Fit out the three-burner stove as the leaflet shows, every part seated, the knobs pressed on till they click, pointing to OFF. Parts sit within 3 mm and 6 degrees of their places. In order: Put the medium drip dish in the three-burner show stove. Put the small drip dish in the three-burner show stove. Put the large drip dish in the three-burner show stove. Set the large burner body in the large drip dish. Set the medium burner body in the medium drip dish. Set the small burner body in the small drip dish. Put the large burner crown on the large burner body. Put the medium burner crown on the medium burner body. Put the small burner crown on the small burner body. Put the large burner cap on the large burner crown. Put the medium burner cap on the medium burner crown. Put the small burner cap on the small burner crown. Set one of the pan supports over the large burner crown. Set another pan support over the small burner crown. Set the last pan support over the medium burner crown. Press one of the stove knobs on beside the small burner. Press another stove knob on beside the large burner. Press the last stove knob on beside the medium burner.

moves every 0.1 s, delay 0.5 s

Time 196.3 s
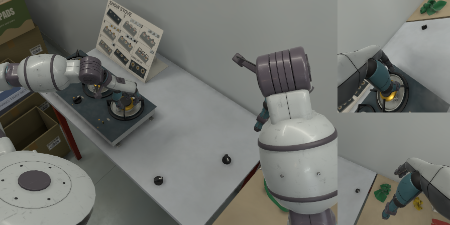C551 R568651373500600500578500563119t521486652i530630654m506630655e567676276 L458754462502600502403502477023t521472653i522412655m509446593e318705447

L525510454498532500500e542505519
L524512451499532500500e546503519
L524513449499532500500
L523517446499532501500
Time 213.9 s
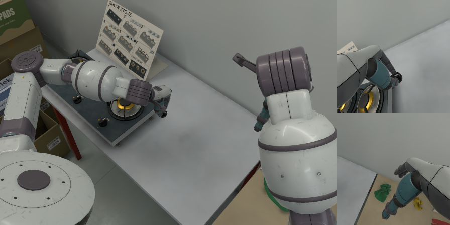C551 R568651373500600500578500563119t521486652i530630654m506630655e568676276 L486754461502600504457504410004t521460653i524426655m508445579e362706466

L439497531500481501500
L439499530500481501500
L439499530500481501500
L439499530500481501500
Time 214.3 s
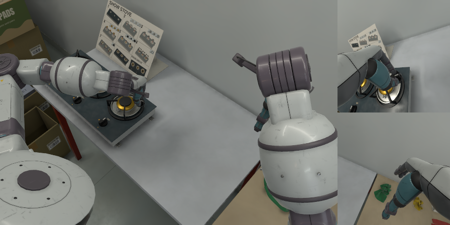C551 R568651373500600500578500563119t521486652i530630654m506630655e568676276 L462751474501600504482504402004t521460653i524426655m508445579e341705460

L439499530500481501500
L439500530500481501500
L440502530500481501500e472501480
L440503530500481501500e475503480
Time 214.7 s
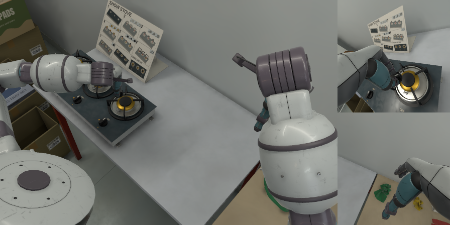C551 R568651373500600500578500563119t521486652i530630654m506630655e568676276 L437750486500600503509503400004t521460653i524426655m508445579e324705451

L440504529501481501500e477503481
L439504529501481501500e479501482
L439506529501482501500e482500483
L440509528500482501500e484501485
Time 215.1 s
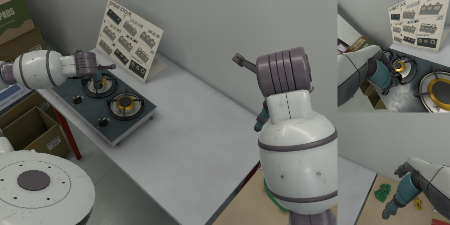C551 R568651373500600500578500563119t521486652i530630654m506630655e568676276 L412750498499600502535502406004t521460653i524426655m508445579e310704442

L441512528500482501500
L443515527501482501500
L447518525501484501500
L459519519501487501500
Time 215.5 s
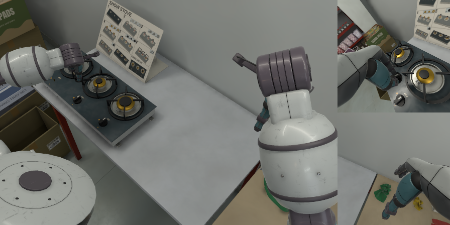C551 R568651373500600500578500563119t521486652i530630654m506630655e567676276 L386752510498600502558503419004t521460653i524426655m508445579e301705434

L472519514501491501500
L484518508501495501500
L491517504
L497510502500499500500
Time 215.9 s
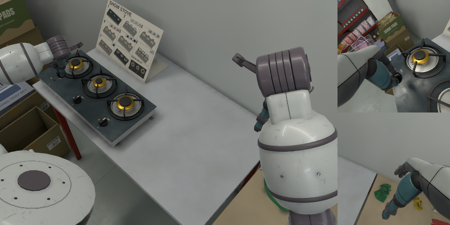C551 R568651373500600500578500563119t521486652i530630654m506630655e568676276 L363758521498600501577502436004t521460653i524426655m508445579e297705429

L499504500
hold
hold
L500503499501501500500
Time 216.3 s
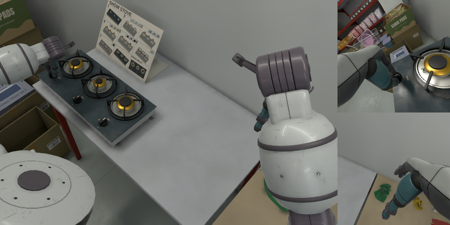C551 R568651373500600500578500563119t521486652i530630654m506630655e568676276 L354766525497600501582503443004t521460653i524426655m508445579e296704428

L500506498e498504498
L500507498
L500506500
L499507500
L500508500
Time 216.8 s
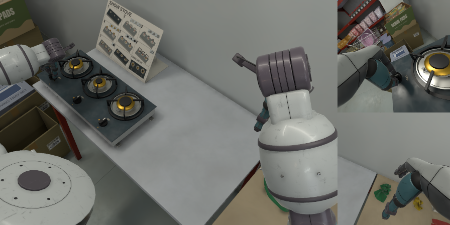C551 R568651373500600500578500563119t521486652i530630654m506630655e568676276 L354767525497600501582503443004t521460653i524426655m508445579e296704428

L500508500
L500507500
L500507500
L500509500
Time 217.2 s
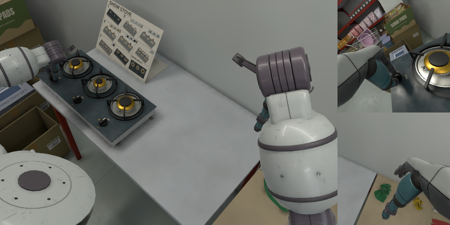C551 R568651373500600500578500563119t521486652i530630654m506630655e567676276 L354770525497600502582503443004t521460653i524426655m508445579e296705428

L500512500
L500513501
L500513501
hold
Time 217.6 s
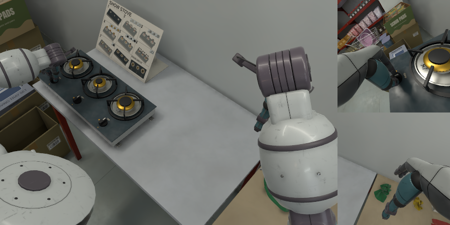C551 R568651373500600500578500563119t521486652i530630654m506630655e567676276 L354772525497600502582503443004t521460653i524426655m508445579e296705428

hold
L500504501499500501500
L500496501
L500495501
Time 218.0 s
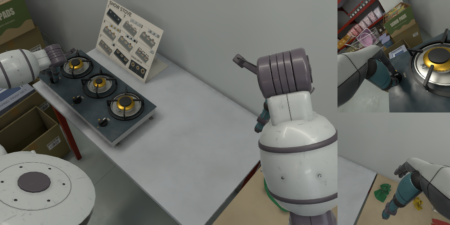C551 R568651372500600500578500563119t521486652i530630654m506630655e568676276 L354773525497600503582504443004t521459653i524425656m508445579e296705428

hold
L500495500
hold
Lt502486496
L500498500t502491497i502509496m500500502
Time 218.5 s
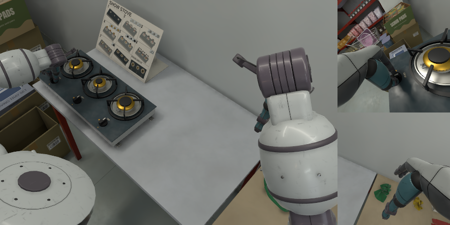C551 R568651373500600500578500563119t521486652i530630654m506630655e567676276 L354773525496600501582504443004t521460653i524426656m508445579e296705428

L501500500t501500499i500498498m500501509
Lt501507500i499490500m500501508
L500499500t501508500i498487501m500500511
L500493500t500507501
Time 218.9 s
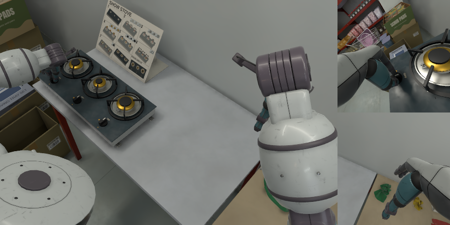C551 R568651373500600500578500563119t521486652i530630654m506630655e567676276 L354772525496600501582504443004t521460653i524427655m508445578e296705428

L500484500i500497500m500501504
L500472497m500500502
L501462493i500501500e495503495
L504454479
L508451466t500499500
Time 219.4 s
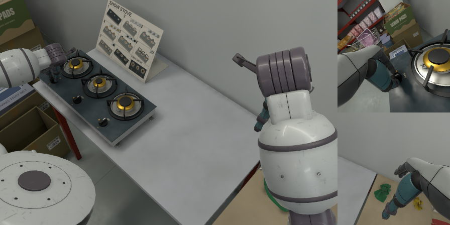C551 R568651373500600500578500563119t521486652i530630654m506630655e568676276 L354772525496600502582504443014t521466653i523417655m509446590e296704428

L509456454
L510464452e489492486
L508476461e492487489
L505487474e494487492
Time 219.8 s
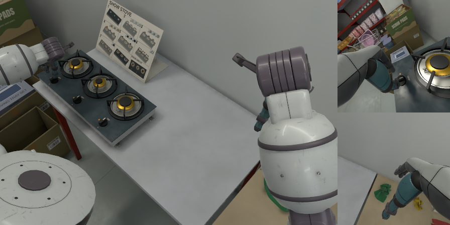C551 R568651373500600500578500563119t521486652i530630654m506630655e567676276 L354759523497600502582504443017t521468654i523416655m509446593e294705426

L503495487e498493497
Le500498500
hold
hold
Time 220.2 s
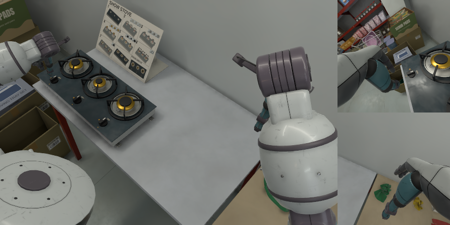C551 R568651373500600500578500563119t521486652i530630654m506630655e568676276 L358742505497600503582505443016t521467654i523416655m509446593e289702420

hold
hold
hold
hold
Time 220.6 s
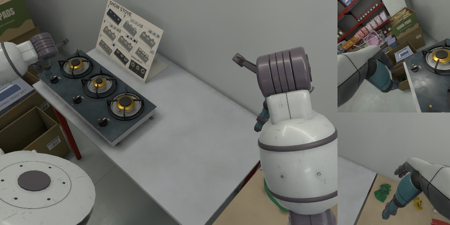C551 R568651373500600500578500563119t521486652i530630654m506630655e567676276 L359740500496600502582504443016t521467654i523416655m509446593e289700419

hold
hold
hold
hold
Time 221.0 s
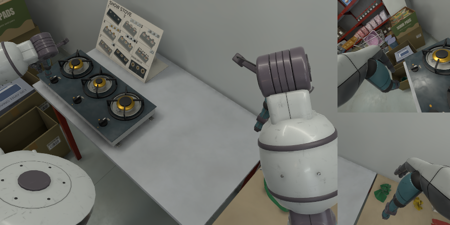C551 R568651373500600500578500563119t521486652i530630654m506630655e567676276 L359740500496600502582504443016t521467654i523416655m509446593e289700420

hold
hold
hold
hold
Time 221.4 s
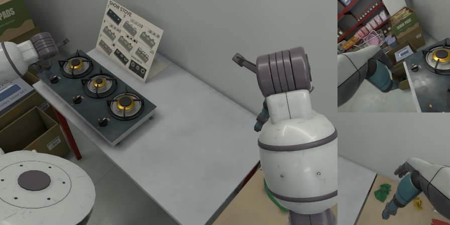C551 R568651373500600500578500563119t521486652i530630654m506630655e568676276 L359740500496600502582504443016t521467654i523416655m509446593e289700420

done
